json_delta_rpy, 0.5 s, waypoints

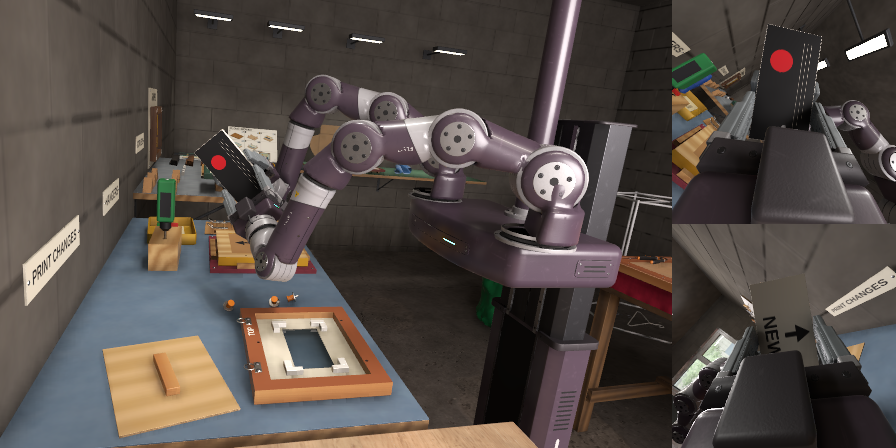R 540 -218 1172, 59 74 33, 69 -24 -68, 79. L 520 -190 1142, 25 -81 54, -69 24 68, 79. Base. Camera 596 851 1310, -26 -94 -22, -96 25 10

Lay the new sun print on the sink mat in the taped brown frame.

{"right": {"position": {"x": 0.1, "y": -0.7, "z": 0.0}, "rotation": {"roll": -0.5, "pitch": -0.1, "yaw": -0.1}, "grip": 0.79}, "left": {"position": {"x": -5.5, "y": 17.0, "z": -10.3}, "rotation": {"roll": -0.1, "pitch": -0.1, "yaw": 0.0}, "grip": 1.00}, "base": {"forward": -0.1, "left": -0.1, "turn_left": 0.0}}
